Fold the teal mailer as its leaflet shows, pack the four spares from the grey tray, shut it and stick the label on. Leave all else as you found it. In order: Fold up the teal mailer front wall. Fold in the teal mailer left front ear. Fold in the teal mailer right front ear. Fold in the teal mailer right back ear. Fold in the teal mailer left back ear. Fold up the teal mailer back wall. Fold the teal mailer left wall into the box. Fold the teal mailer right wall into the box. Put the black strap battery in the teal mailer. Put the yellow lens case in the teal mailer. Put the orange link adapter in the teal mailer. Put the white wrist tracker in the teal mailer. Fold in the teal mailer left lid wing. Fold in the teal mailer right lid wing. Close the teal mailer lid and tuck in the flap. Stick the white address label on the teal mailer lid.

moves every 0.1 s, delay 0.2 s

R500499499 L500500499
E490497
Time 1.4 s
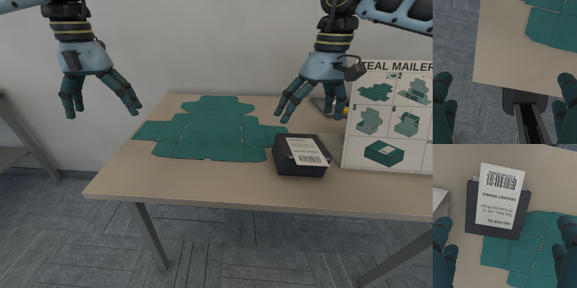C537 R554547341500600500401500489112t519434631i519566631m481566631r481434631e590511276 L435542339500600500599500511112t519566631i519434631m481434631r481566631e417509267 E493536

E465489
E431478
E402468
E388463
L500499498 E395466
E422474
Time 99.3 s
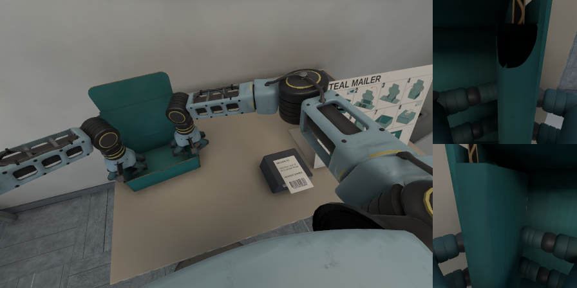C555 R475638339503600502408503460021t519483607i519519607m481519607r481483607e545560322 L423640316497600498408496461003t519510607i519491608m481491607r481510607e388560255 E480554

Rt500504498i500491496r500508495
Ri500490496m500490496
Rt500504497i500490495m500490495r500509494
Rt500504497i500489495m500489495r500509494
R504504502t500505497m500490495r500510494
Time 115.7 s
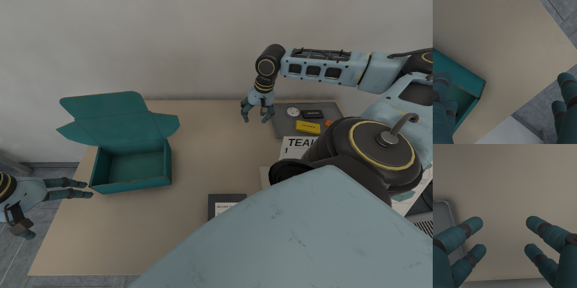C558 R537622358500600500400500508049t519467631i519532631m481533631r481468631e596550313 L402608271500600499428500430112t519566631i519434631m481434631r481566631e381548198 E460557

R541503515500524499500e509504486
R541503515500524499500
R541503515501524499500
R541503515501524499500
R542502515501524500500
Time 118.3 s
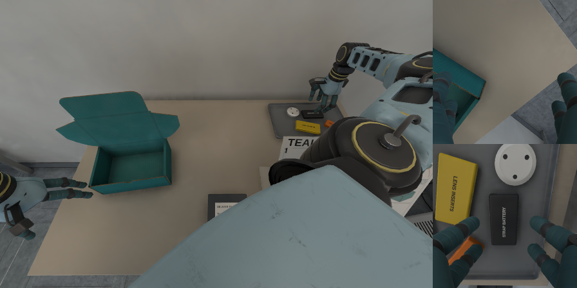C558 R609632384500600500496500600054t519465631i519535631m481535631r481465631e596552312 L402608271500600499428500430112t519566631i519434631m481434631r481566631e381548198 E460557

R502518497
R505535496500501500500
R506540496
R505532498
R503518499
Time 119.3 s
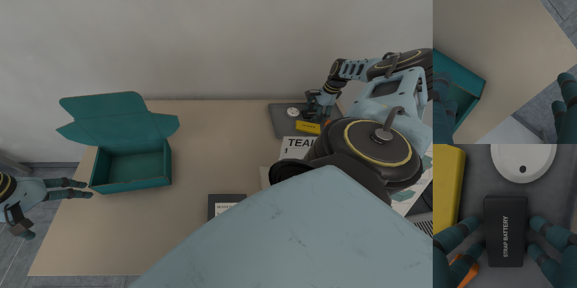C558 R611646383500600500497500600054t519465631i519535631m481535631r481465631e590554319 L402608271500600499428500430112t519566631i519434631m481434631r481566631e381548198 E460557

Rt500505500i500495500m500495500r500505500
Rt500502500i500498500m500498500r500502500
Rt500505499i500492498m500492498r500508498
Rt500509498i500484496m500484496r500515496
Rt500513496i500479494m500479494r500521494
R499497498r500520495
R499493498t500512497
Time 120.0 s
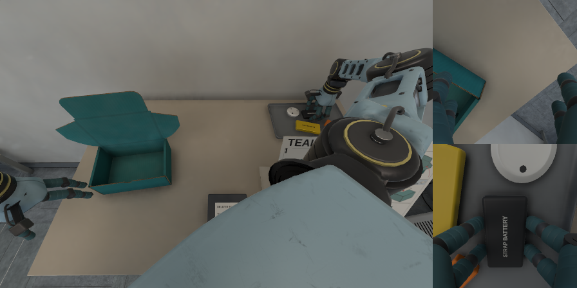C558 R610646383500600500497500600041t519471631i519529631m481529631r481471631e590554319 L402608271500600499428500430112t519566631i519434631m481434631r481566631e381548198 E460557

R499486498
R499474498
R500466498
R500471498
R500482499
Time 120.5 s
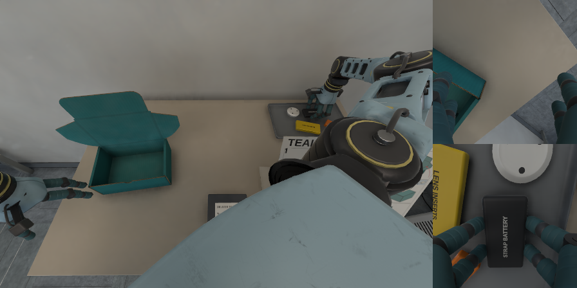C558 R610642383500600500497500600040t519472630i519529631m481529631r481472631e592553316 L402608271500600499428500430112t519566631i519434631m481434631r481566631e381548197 E460557

hold
hold
hold
hold
R500498498
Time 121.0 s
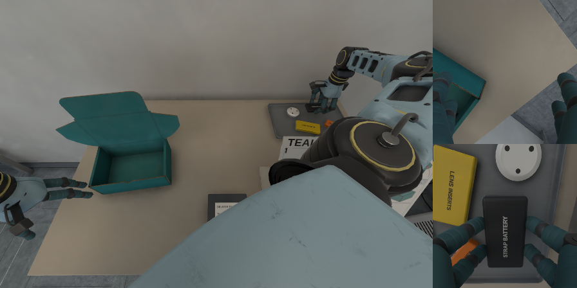C558 R610635383500600500497500600040t519472630i519529631m481529631r481472631e595552313 L401608271500600499428500430112t519566631i519434631m481434631r481566631e381548198 E460557

R497497497500499500500
R480489494500495500500
R460480491500490500500
R444473487500486500500
R438472485500484500500
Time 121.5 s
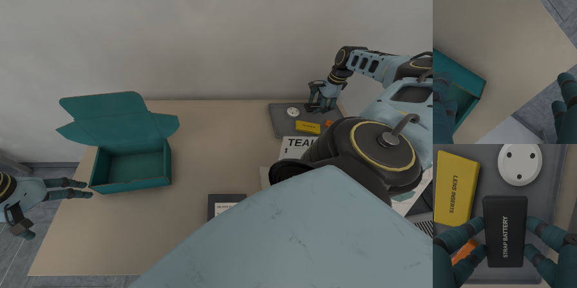C558 R607634382500600500494500600040t519472630i519529631m481529631r481472631e596552312 L401608271500600499428500430112t519566631i519434631m481434631r481566631e381548197 E460557

R436478481500484500500
R435484478500483500500
R434489475500483501500
R434492473500483501500
R434493471499484501500
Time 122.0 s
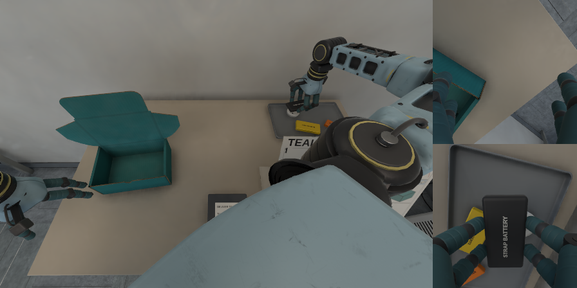C558 R582625376501600501472500596040t519472630i519529631m481529631r481472631e601550304 L402608271500600499428500430112t519566631i519434631m481434631r481566631e381548198 E460557

R434493471499484501500
R434494471499484501500
R434494472499483501500
R434494471499483501500
R434494470499483500500
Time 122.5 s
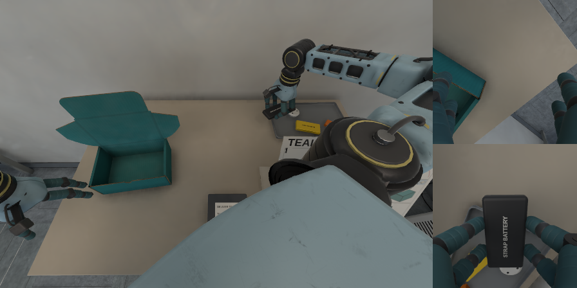C558 R555622365500600501451500587040t519472630i519529631m481529631r481472631e601549305 L402608271500600499428500430112t519566631i519434631m481434631r481566631e381548198 E460557

R435495468500484500500
R437496465500484501500
R440496461500484501500
R442497458499483501500
R443497456499483500500
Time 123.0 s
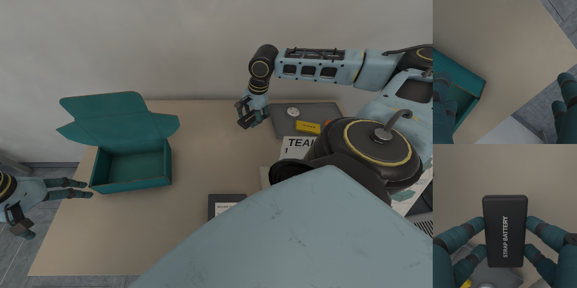C558 R528621353501600501432500573040t519472630i519529631m481529631r481472631e594549315 L402608271500600499428500430112t519566631i519434631m481434631r481566631e381548198 E460557

R443497456499483501500
R443497456500484501500e458502532
R443498457499484501500e451500532
R442498460500484500500
R440498464500483500500
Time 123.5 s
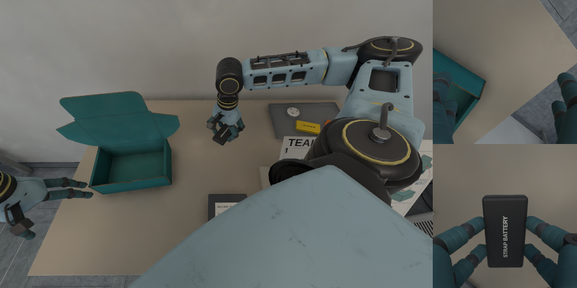C558 R504620336500600501417500555040t519472630i519529631m481529631r481472631e581551327 L402608271500600499428500430112t519566631i519434631m481434631r481566631e381548198 E460557

R437497469500483500500
R434498474499483501500
R432498478499484501500e427500512
R432498480499484501500
R431498483500484501500
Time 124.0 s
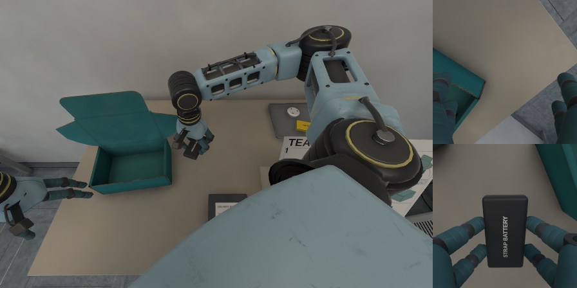C558 R479619323501600500406501534040t519472630i519529631m481529631r481472631e555552338 L402608271500600499428500430112t519566631i519434631m481434631r481566631e382548198 E460557

R431498486500484501500
R430499489500484501500
R430499491500483501500
R430499492500483501500
R431500493500483502500e438503470
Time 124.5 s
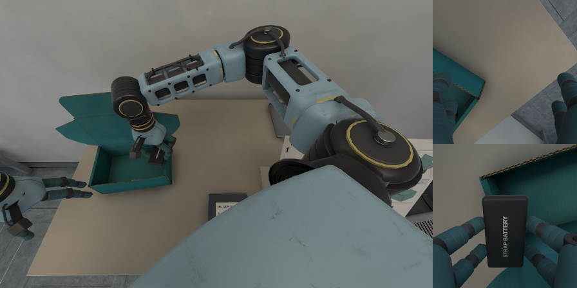C558 R450618317501600500401501512040t519472630i519529631m481529631r481472631e526552338 L402608271500600499428500430112t519566631i519434631m481434631r481566631e382548198 E460557

R432505493501484502500e439505463
R438514494501486502500e441509458
R454532495501489501500e454518460
R473549498e471526468
R489557500e484530476
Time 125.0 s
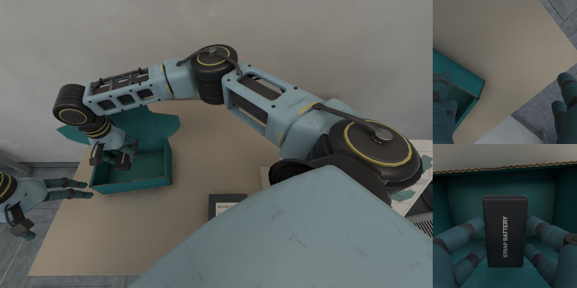C558 R423622314501600500401501489040t519472630i519529631m481529631r481472631e500555325 L402609271500600499428500430112t519566631i519434631m481434631r481566631e382548198 E460557

R498556502e490529481
R501545502
R502533502t500508498i500485496m500485496r500514496
R502519501t500503499i500495499m500495499r500505499
R502509500500500501500t500499500i500501500m500501500r500499500
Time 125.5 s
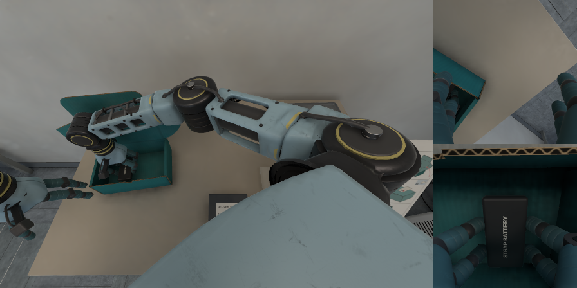C558 R417643314501600500401501485040t519472630i519529631m481529631r481472631e491565314 L402608271500600500428500430112t519566631i519434631m481434631r481566631e382548198 E460557

Rt500497500i500503500m500503500r500497500
Rt500495500i500505500m500505500r500495500
Rt500493500i500507500m500507500r500492500
Ri500505500m500505500r500494500
Rt500497501r500497500
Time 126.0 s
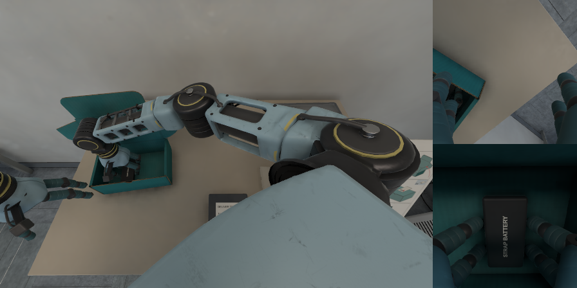C558 R417646314500600500401500485049t519468630i519533631m481533631r481468631e491568313 L402609271500600500428500430112t519566631i519434631m481434631r481566631e382548198 E460557

hold
hold
R502499500
hold
R502498500
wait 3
R502484500t500501500i500498500m500498500r500502500
R502469500i500499500m500499500r500501500
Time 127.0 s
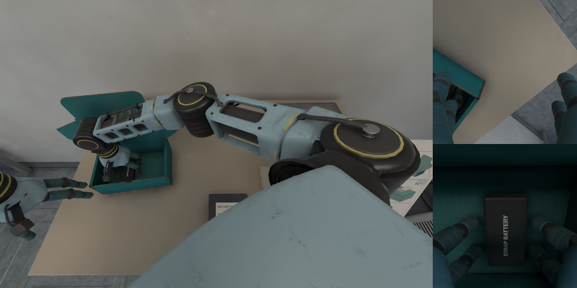C558 R418646314500600500401500485057t519463631i519537631m481536631r481464631e491568313 L402609271500600500428500430112t519566631i519434631m481434631r481566631e382548198 E460557

R502450500r500500501
R506441500500501500500r500499500e509470518
R520443501500505500500
R538453503500511500500
R555470505499516500500
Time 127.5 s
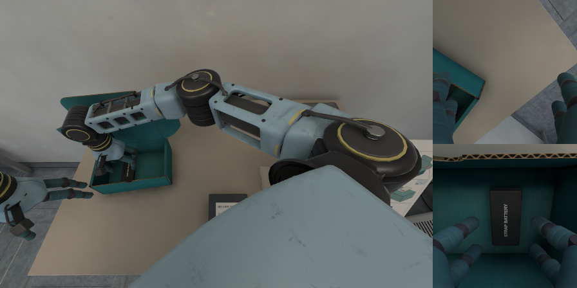C558 R418633314500600500401500485055t519464631i519536631m481536631r481464631e493561318 L402609271500600500428500430112t519566631i519434631m481434631r481566631e382548198 E460557

R565484506499519500500
R570493507499521499500e561494533
R572497506499521499500e561493527
R572498506499521499500
R572499507499521499500
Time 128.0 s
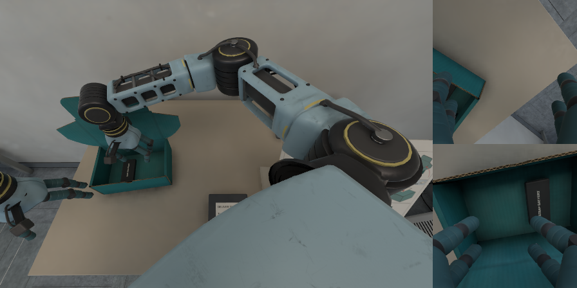C558 R438620316498600501400498506055t519464631i519536631m481536631r481464631e512554333 L402609271500600500428500430112t519566631i519434631m481434631r481566631e382548198 E460557

R572500510499522498500
R572501513499522498500
R571502516499522499500
R569503518499522499500
R568503522499522499500
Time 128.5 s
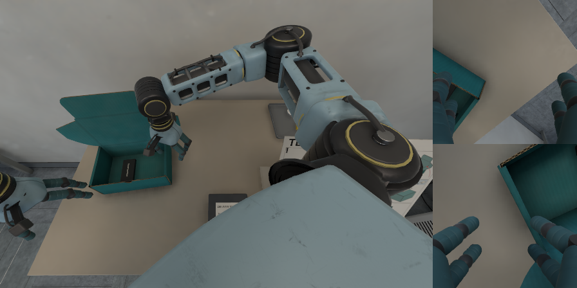C558 R466619320499600501407499535055t519464631i519536631m481536631r481464631e540552340 L402608271500600500428500430112t519566631i519434631m481434631r481566631e382548198 E460557

R567503525500522499500e568496480
R565503530500521499500e563493476
R562503534500521499500
R559503538499522499500
R558502540499522499500
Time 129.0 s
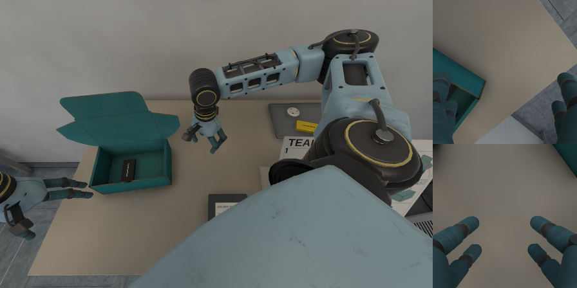C558 R494621329499600500422499562055t519464631i519536631m481536631r481464631e570551333 L402608271500600500428500430112t519566631i519434631m481434631r481566631e381548198 E460557

R558502541500522499500
R559502541500521499500
R559502539501521499500
R561503536500522499500
R563504529501522499500
